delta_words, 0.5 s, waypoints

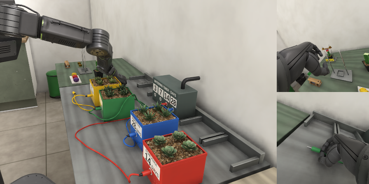R -105 480 1239, -7 93 35, 98 0 20, 0, tips 14 30 91, 16 44 92, 5 36 56, -8 34 50, -18 33 45. L -536 229 1448, 58 78 24, -40 53 -75, 14, tips 14 -20 91, 14 -58 91, 5 -37 63, -8 -34 56, -18 -32 50. Base. Camera 1300, 0 38 92, 100 -1 0

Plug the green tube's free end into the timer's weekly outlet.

R up 13 near 1t505527479i506476477m500501498r500501498l500501499 L up 1 near 1 open 1t500501500i500499500m500500499r500500500l499500500 B500500500
